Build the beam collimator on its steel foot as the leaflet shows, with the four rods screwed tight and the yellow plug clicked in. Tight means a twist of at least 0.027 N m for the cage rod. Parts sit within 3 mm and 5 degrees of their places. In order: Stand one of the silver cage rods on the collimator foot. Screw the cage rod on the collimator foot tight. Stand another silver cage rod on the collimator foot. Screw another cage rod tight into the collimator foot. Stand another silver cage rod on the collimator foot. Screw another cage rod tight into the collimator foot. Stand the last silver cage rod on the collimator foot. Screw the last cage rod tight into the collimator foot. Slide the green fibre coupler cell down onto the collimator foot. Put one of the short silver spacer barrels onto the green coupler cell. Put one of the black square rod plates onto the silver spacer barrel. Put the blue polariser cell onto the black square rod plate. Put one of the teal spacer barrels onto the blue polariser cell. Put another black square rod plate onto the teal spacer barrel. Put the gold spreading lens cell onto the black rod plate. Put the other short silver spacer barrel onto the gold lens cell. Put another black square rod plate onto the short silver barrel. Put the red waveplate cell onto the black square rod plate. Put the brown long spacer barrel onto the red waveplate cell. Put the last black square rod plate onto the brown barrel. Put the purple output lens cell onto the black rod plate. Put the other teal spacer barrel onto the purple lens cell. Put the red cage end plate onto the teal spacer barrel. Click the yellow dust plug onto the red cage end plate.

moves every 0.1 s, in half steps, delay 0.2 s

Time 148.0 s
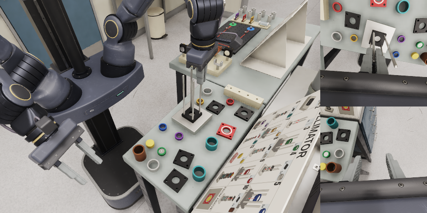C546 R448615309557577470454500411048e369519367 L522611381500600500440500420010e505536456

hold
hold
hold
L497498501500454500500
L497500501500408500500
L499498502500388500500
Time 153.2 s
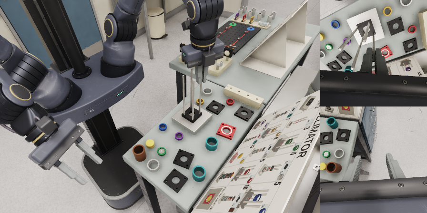C546 R448615309557577470454500411048e369519367 L522611381500600500597500524005e494528451

L493498501499614502500e524516510
L493498501499616502500
L491498501500616500500
L491498501500616500500
L493498501501618503500
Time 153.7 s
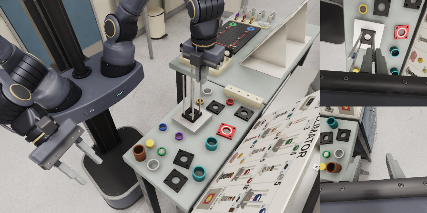C546 R448615309557577470454500411048e369519367 L522611381500600500577500436005e499531454

L493500501501616503500
L491498501501616503514
L491498501499604502506
L493498501499586502500
L493498501500554500500
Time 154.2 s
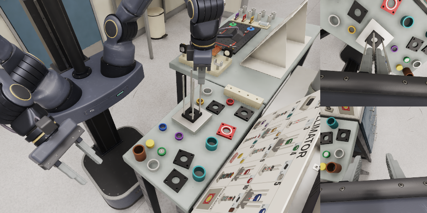C546 R448615309557577470454500411048e369519367 L522611381500600500473500404005e503534455

L497498501500520500500
hold
hold
hold
hold
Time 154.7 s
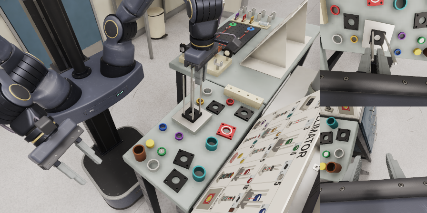C546 R448615309557577470454500411048e369519367 L521611381500600500437500422011e505536456

L497498501500454500500
L497500501500408500500
L497498501500388500500
L499498502500388500500e489490491
L499498502501388498500
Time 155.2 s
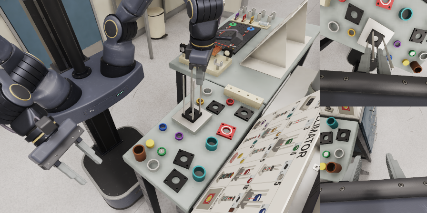C546 R448615309557577470454500411048e370519367 L521611381500600500475500403011e504534455

L499498502500386500500
L499498502500388500500
L499498502500386500500
L497500501500386500500
L497500501500388500500
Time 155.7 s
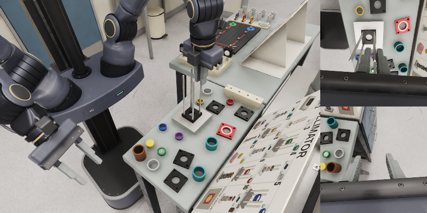C546 R448615309557577470454500411048e370519367 L521611381500600500572500430011e499531454

L497498501500388500500
L498498504500388500500
L498498504500386500500
L497498503502388501500
L497498501500386500500
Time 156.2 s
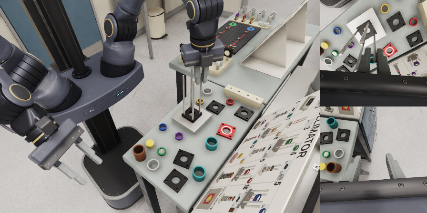C546 R448615309557577470454500411048e370519367 L521611381500600500596500527011e494528451

L499498502500386500500e491496492
L499498502500388500500
L499500502500386500500
L499500502500386500500
L497498501500388500500
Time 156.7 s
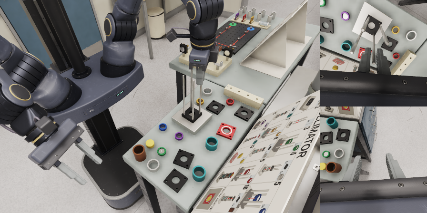C546 R448615309557577470454500411048e370519367 L521611381500600500524500597011e491526449

L499498502500386500500
L499498502501388498500
L499500502501388498500
L499498502500388500496
L499498502498398499500
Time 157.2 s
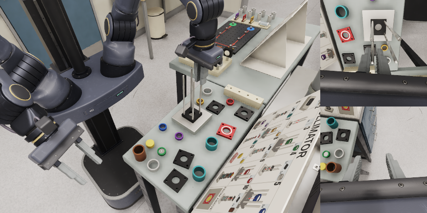C546 R448615309557577470454500411048e370519367 L521611381500600500429500570011e486524445

L499498502498416499500
L497500501500450500500
L495500502502484501497
hold
hold
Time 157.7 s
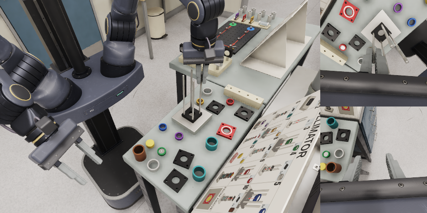C546 R448615309557577470454500411048e370519367 L522611381500600500400500506005e482523443

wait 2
L494500504500548500500
L494500504500594500500
L494500504502614501500
L494500504502618501500
L494500504501616503500e524510515
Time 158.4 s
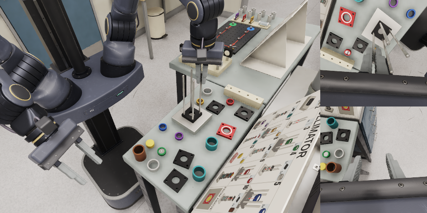C546 R448615309557577470454500411048e369519367 L522611381501600500407501537005e483523444

L495500502501616503500
L495498502500616500500
L495498502500614500500
L495498502499618502500
L495498502502616501500
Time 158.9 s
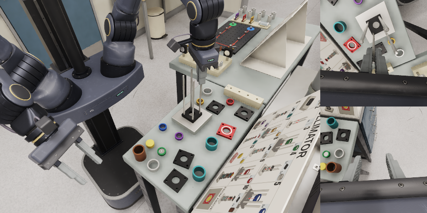C546 R448615309557577470454500411048e369519367 L522611381501600500485500599005e488525447

L496498500502616501500
L496498500499616502500
L496498500499614502500
L494498500500618500500
L494498500500616500500
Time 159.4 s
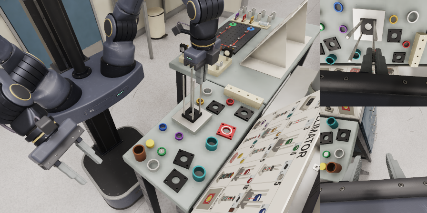C546 R448615309557577470454500411048e369519367 L522611381500600500578500562005e492527450

L494498500500616500500
L494498500499618502500e525516508
L494498500499616502500
L494498500499616502500
L492498499500616500500
